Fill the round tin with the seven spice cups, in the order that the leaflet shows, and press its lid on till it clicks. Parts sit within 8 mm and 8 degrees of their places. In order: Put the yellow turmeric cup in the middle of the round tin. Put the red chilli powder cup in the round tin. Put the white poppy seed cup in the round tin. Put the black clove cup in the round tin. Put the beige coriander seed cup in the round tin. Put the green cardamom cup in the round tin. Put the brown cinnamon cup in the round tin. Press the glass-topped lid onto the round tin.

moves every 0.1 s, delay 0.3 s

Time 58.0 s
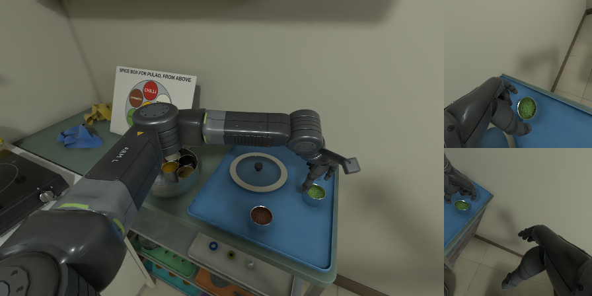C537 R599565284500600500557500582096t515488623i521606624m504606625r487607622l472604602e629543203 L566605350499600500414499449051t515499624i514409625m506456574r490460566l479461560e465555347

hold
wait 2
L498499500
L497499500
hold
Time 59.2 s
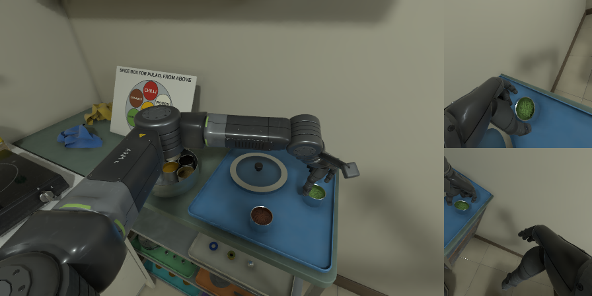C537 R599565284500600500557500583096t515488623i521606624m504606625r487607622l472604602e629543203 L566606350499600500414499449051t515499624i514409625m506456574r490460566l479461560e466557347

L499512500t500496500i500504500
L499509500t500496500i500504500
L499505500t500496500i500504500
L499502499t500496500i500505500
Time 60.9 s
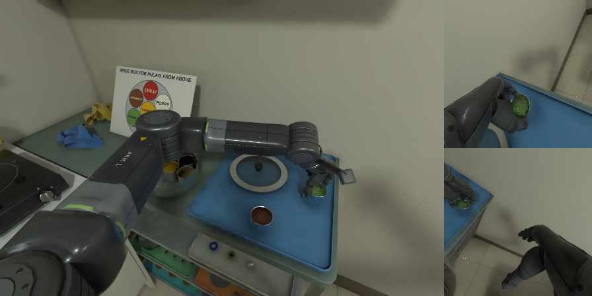C537 R599565283500600500557500583096t515488623i521606624m504606625r487607622l472604602e629543203 L566609350500600500414500449033t515488624i515422625m506456569r490460561l479461555e466559347

L451480505500508500500m500500497r500499497l500500498
L445490507500507500500
L444497507500507500500t501487499m500499498r499499499l500499499
L443500506500508500500e445503488
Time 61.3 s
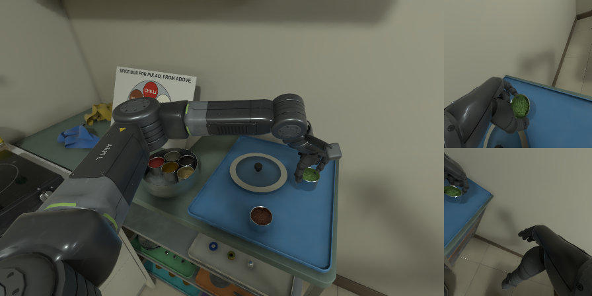C537 R599565284500600500557500583096t515488623i521606624m504606625r487607622l472604602e629543203 L555595352500600500410500456034t515488624i515422625m506456565r490459558l479460553e457552347

L444500506499508501500e446501484
L445499506499508501500r500499499l500499499e450502481
L445498506500508500500e451502477
L444500506500507500500
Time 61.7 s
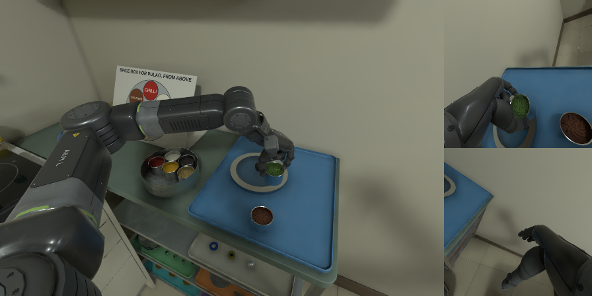C537 R599565283500600500557500583096t515488623i521606624m504606625r487607622l472604602e629543202 L532594354500600501406501466034t515487624i515422625m506455563r490458557l478459552e434553344

L445499506499507500500
L445500506499508501500
L446499507500508501500
L445499507500508501500
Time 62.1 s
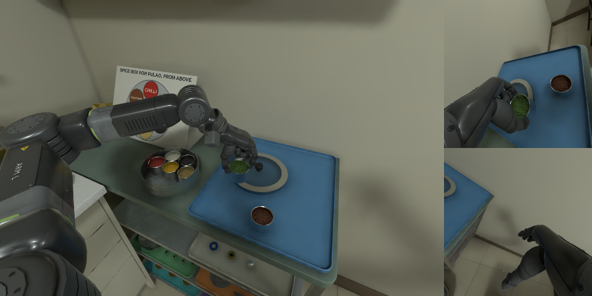C537 R599565284500600500556500583096t515488623i521606624m504606625r487607622l472604602e630543203 L509594358501600501403501477034t515487624i515422625m506455563r490458556l478458551e412554334

L445499506500508500500
L446499506500507500500
L447501506500507501500
L450503506500507501500
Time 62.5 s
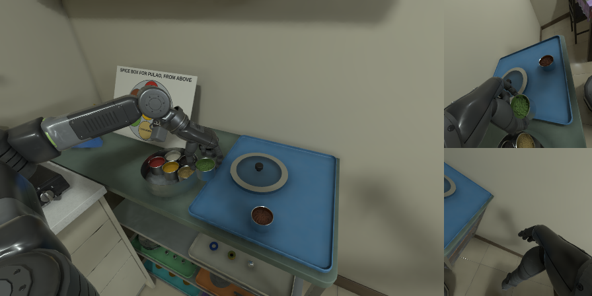C537 R599565284500600500556500583096t515488623i521606624m504606625r487607622l472604602e630543203 L485594361500600500401500488034t515487624i515422625m506455563r490458556l478458551e397555322

L459505505499506501500
L474508503
L487507501500502501500
hold
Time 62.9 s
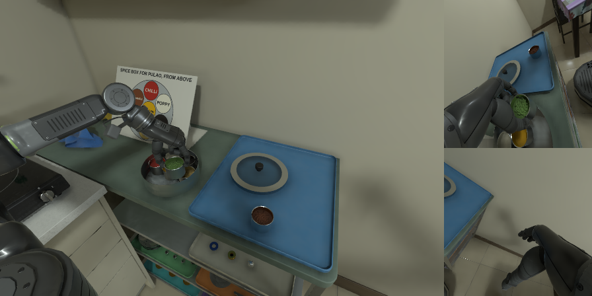C537 R599565284500600500557500583096t515488623i521606624m504606625r487607622l472604602e630543203 L463595363501600501400501498034t515487624i515422625m506455563r490458556l478458551e388554310

hold
L502499500
hold
L501502500
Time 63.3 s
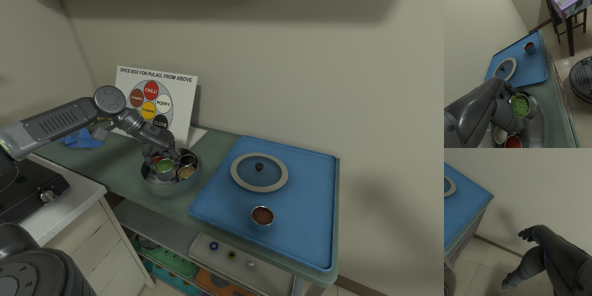C537 R599565284500600500557500582096t515488623i521606624m504606625r487607622l472604602e630543203 L457597364500600500400500501034t515487624i515422625m506455563r490458556l478458551e386554307

L502506499
L502513499
L502522499
L501525500
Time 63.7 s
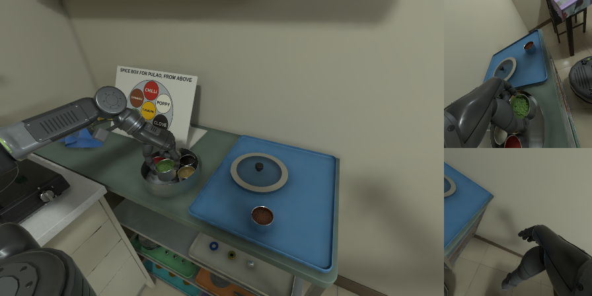C537 R599565284500600500557500583096t515488623i521606624m504606625r487607622l472604602e630543203 L457598364500600500400500501034t515487624i515422625m506455563r490458556l478458551e386554307

L501524500
L501519500
L501513499
L501506499
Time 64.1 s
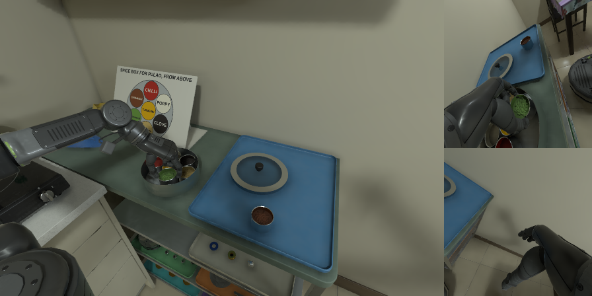C537 R599565284500600500556500583096t515488623i521606624m504606625r487607622l472604602e630543203 L458608364500600500400500501034t515487624i515422625m506455563r490458556l478458551e386554308

hold
hold
Lt501491499i500509499r500499500
Lt500497500i500503500r500499500
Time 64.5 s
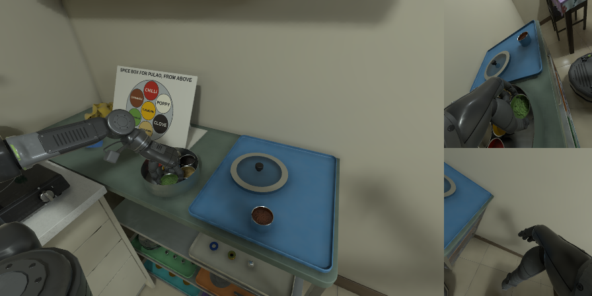C537 R599565284500600500557500583096t515488623i521606624m504606625r487607622l472604602e630543203 L458613364500600500400500501034t515487624i515422625m506455563r490458556l478458551e387554308

Lt500501500i500499500r500501500
L501497500t500501500r500501500
L501490500t500502500i500498500
L502482499t500502500i500498500
L510473495500501500500t500505500i500494500m500501502r500500501l500501501
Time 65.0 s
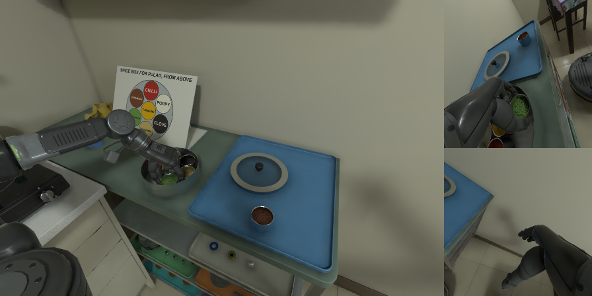C537 R599565284500600500557500583096t515488623i521606624m504606625r487607622l472604602e630543203 L458613364500600500400500501036t515489624i515421625m506455563r490457556l478458551e387554308

L520468490500502500500t500509500i500489500m500501505r500502503
L534475483500503500500t500507500m500502507r500501506l501502505
L544488478500504500500m500501507r500501504l501501504
L550495476500505500500m500500506
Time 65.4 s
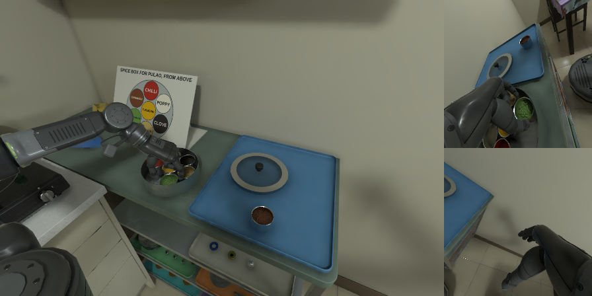C537 R599565284500600500557500583096t515488623i521606624m504606625r487607622l472604602e630543203 L459606363500600500400500502040t515492625i515418625m506455563r490458556l478459551e387554308

L550498475500505500500r500500502l500500502
L550499476500505500500
L549500475500505499500r500500502l500500502e524500528
L549499475500505499500r500500502l500500502e528497528
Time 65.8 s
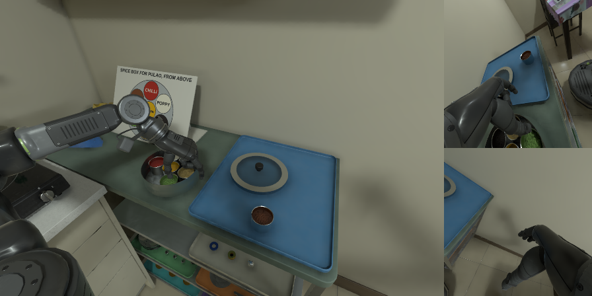C537 R599565284500600500557500582096t515488623i521606624m504606625r487607622l472604602e630543203 L476599355500600500400500507051t515499624i515409625m506457572r490460561l479460555e391555314

L549498475500505500500r500500502
L550500475500505500500r500500502
L550501476500505499500l501500501
L546506477500505499500
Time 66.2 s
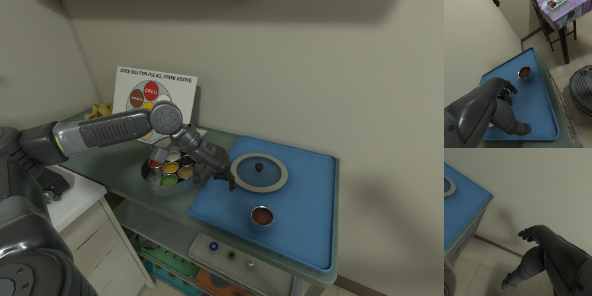C537 R599565284500600500557500583096t515488623i521606624m504606625r487607622l472604602e630543203 L497600345500600500401500515051t515499624i515409625m506456574r490460564l478461558e401555326

L540511479500504499500
L526514486500502499500
L512514492500501500500
L503509497
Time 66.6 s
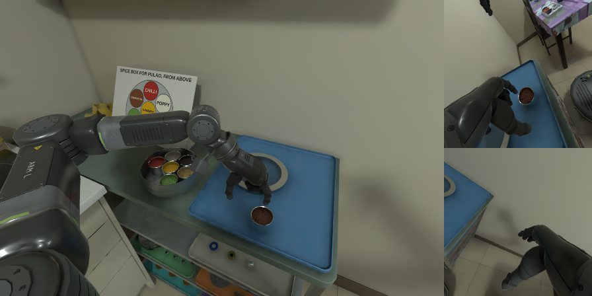C537 R599565284500600500557500582096t515488623i521606624m504606625r487607622l472604602e630543203 L518601334500600500403500522051t515499624i515409625m506456574r490460566l479461559e418556338

hold
hold
hold
L500505500t500498500i500503500
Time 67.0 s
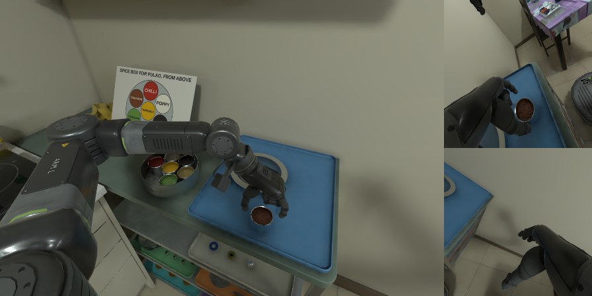C537 R599565284500600500556500583096t515488623i521606624m504606625r487607622l472604602e629543203 L525606330499600500403500524051t515499624i515409625m506456574r490460566l479461559e425558341

L499511499t500496500i500505500
L499512499t500496500i500505500e500501500
L499510500t500496500i500505500
L500507500t500496500i500505500
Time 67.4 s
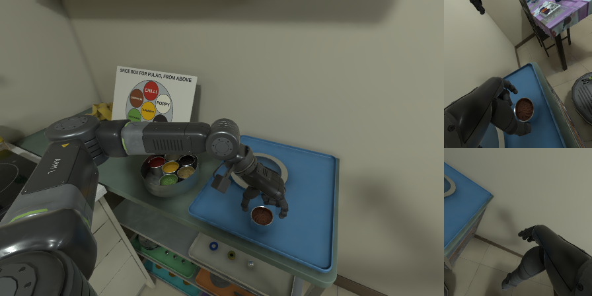C537 R599565284500600500557500583096t515488623i521606624m504606625r487607622l472604602e630543203 L525607330500600500403500524051t515498624i515409625m506456574r490460566l479461559e425559341

L500504499t500496500i500505500
Lt500496500i500505500
Lt500496500i500505500
Lt500496500i500505500
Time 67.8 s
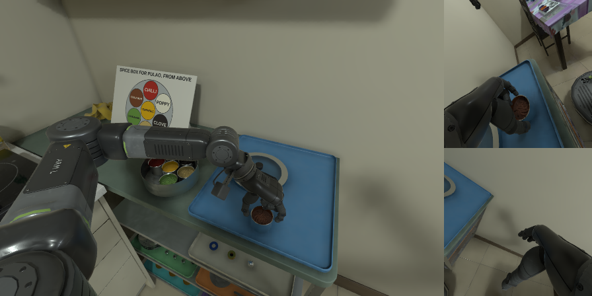C537 R599565284500600500557500582096t515488623i521606624m504606625r487607622l472604602e629543203 L525612330500600500403500524042t515493624i515416625m506456574r490460566l479461559e425559341

Lt500496500i500505500
Lt501495500i501505500
Lt501489499i501512498m500500497r500500497l500500498
Lt501483498i502517497
L499498500t501483498m500500497r500500497l501500497
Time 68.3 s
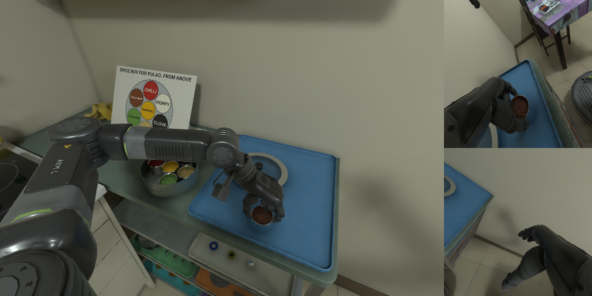C537 R599565284500600500557500583096t515488623i521606624m504606625r487607622l472604602e629543203 L525612330500600500403500524035t515489625i515422625m506456574r490460566l479461559e425559341

L499492500t501481498i502518497m500500497r500500497
L499483500500501499500m500500497r500500497l501500498
L497470500500503499500m500500497r500500497l500500498
L492460503500505500500
L480462509500508501500m500500497r500499497l500500498
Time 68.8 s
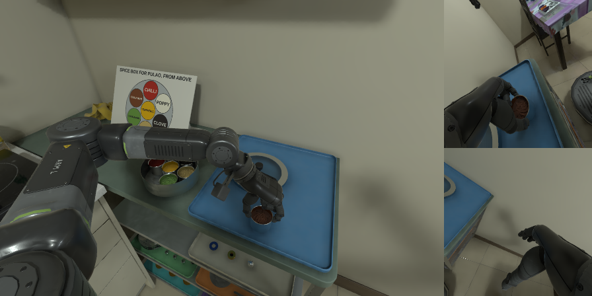C537 R599565284500600500556500583096t515488623i521606624m504606625r487607622l472604602e629543203 L525611330500600500403500524033t515488624i515423625m506456570r490460562l479461556e425559341

L467472515500510500500
L457484519500511500500m500500497l500499498
L452493522500511500500m500499498r499499498e471498482
L452499522500511501500e473498482
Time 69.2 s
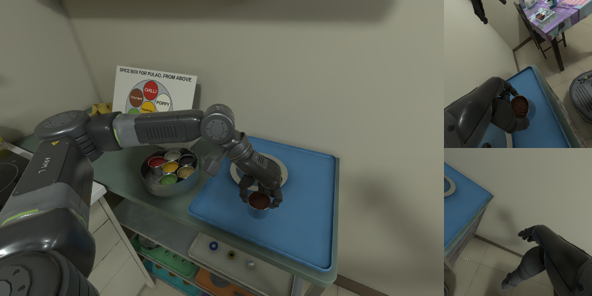C537 R599565284500600500557500583096t515488623i521606624m504606625r487607622l472604602e629543203 L521597332500600500405500531033t515488625i515423625m506456566r491460559l479460554e421555340

L452500523500511501500
L453500522500511501500m500499499r500498499l500499499
L453500522500511501500
L453500522500511501500
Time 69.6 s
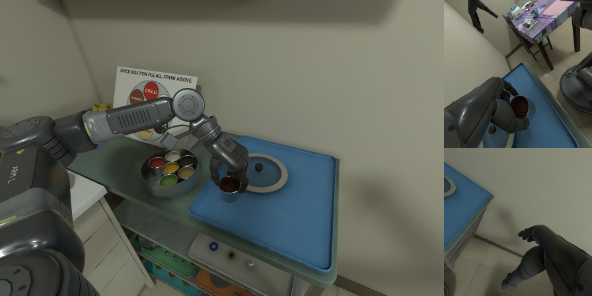C537 R599566284500600500556500583096t515488623i521606624m504606625r487607622l472604602e630543203 L502594342501600501411500546034t515488625i515423625m506456563r490458557l479460552e409555332

L452500522500511501500
L452500522500511501500
L453500522500511501500
L453500522500511501500
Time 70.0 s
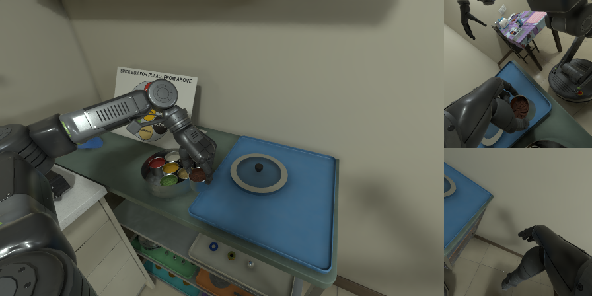C537 R599566284500600500556500583096t515488623i521606624m504606625r487607622l472604602e630543203 L482594351501600501420500560034t515488625i515423625m506455563r490457556l478459551e401556326

L453500523500511501500
L456502521500511502500
L462505518500509502500
L473507513500506501500
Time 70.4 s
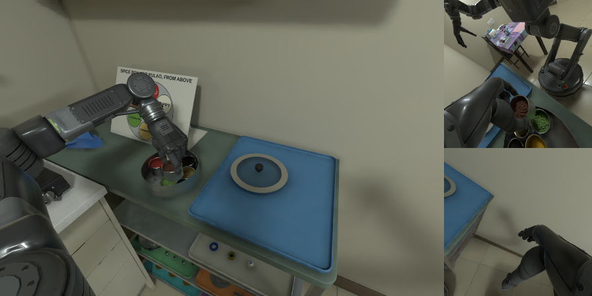C537 R599566284500600500557500583096t515488623i521606624m504606625r487607622l472604602e630543203 L461594361501600500431501572034t515488625i515423625m506455563r490457556l478459551e399556323

L484508508500503501500
L493505503
hold
hold
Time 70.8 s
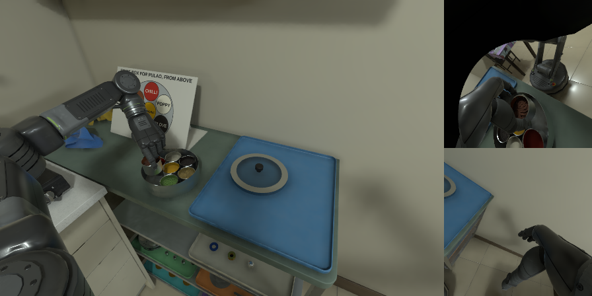C537 R599566284500600500557500582096t515488623i521606624m504606625r487607622l472604602e630543203 L445596369502600500441501581034t515488625i515423625m506455563r490457556l478459551e399556324

hold
L501499500
L501502500
L501507499
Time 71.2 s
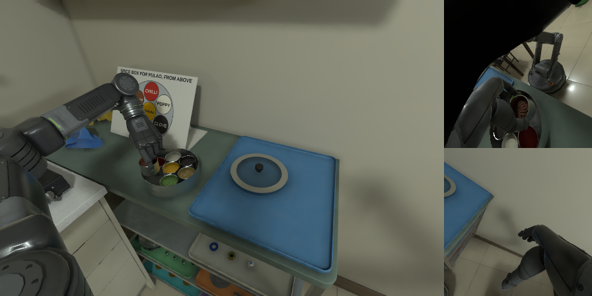C537 R600566284500600500557500583096t515488623i521606624m504606625r487607622l472604602e630543203 L443598370501600500442500581034t515488625i515423625m506455563r490457556l478459551e400557324

L501514499
L502521499
L501525499
L501524499
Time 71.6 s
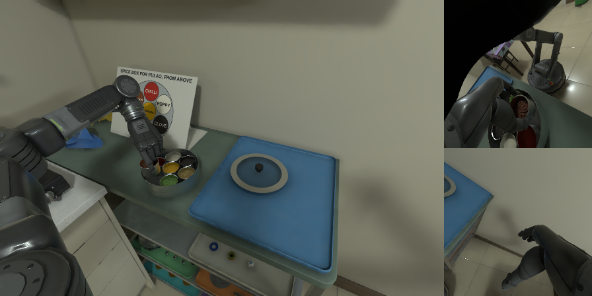C537 R599566284500600500557500582096t515488623i521606624m504606625r487607622l472604602e630543203 L443600370501600500442500581034t515488625i515423625m506455563r490457556l478459551e400557324

L501519500
L501512499
L501506499
hold
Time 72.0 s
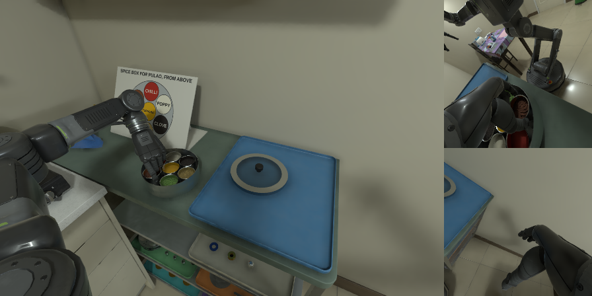C537 R599566284500600500557500583096t515488623i521606624m504606625r487607622l472604602e630543203 L443611370500600500441500581034t515488625i515423625m506455563r490457556l478459551e400558324

L500500499
hold
hold
Lt500491499i501509499
L501499499t501500500i500501500
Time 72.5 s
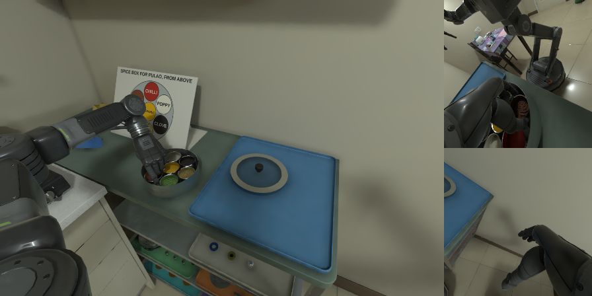C537 R599566284500600500557500583096t515488623i521606624m504606625r487607622l472604602e630543203 L443613370501600500441500581034t515488625i515423625m506455563r490457556l478459551e400559324

Lt500501500i500499500
L500497500t500501500i500498500
L500490500t500501500i500498500
L503482499t500502500i500498500
L512473500500496501500t500505500i500493500m500501504r500502504l500500502
L523468502500492501500t500503500i500494500m500502507r500501503l500501503
L538476504500487500500t500501500m500502507r500502507l501502506
